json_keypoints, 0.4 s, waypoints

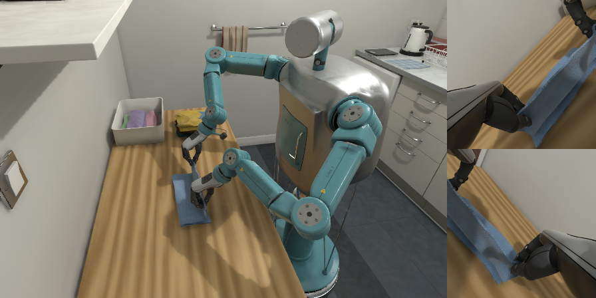R 509 -119 82, 5 1 -100, 99 14 5, 0, tips 17 40 125, 22 53 126, 4 45 125. L 510 115 72, 4 0 -100, -99 14 -4, 0, tips 16 -39 125, 21 -51 126, 4 -51 125. Base. Camera 613 806 772, -21 -80 -56, -97 25 0
{"right": {"points": [503.5, -119.3, 201.8, 499.4, -119.9, 81.5, 519.2, -117.2, 82.5], "thumb": [17.3, 39.6, 125.2], "index": [21.7, 52.7, 126.2], "middle": [4.1, 44.5, 124.6]}, "left": {"points": [504.9, 115.4, 191.4, 500.0, 116.3, 71.1, 519.8, 113.4, 72.0], "thumb": [16.2, -39.0, 125.0], "index": [21.4, -51.1, 125.7], "middle": [3.7, -50.7, 125.0]}, "base": [0.0, 0.0, 0.000]}

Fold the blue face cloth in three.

{"right": {"points": [554.0, -116.9, 190.4, 524.9, -121.3, 73.6, 544.5, -118.6, 70.4], "thumb": [21.3, 82.0, 101.0], "index": [17.9, 24.8, 109.9], "middle": [5.1, 33.6, 116.5]}, "left": {"points": [549.9, 112.0, 179.9, 520.5, 116.2, 63.2, 540.6, 113.3, 59.9], "thumb": [21.3, -81.3, 100.4], "index": [17.9, -23.3, 109.8], "middle": [5.2, -37.3, 116.9]}, "base": [0.0, -0.5, 0.000]}
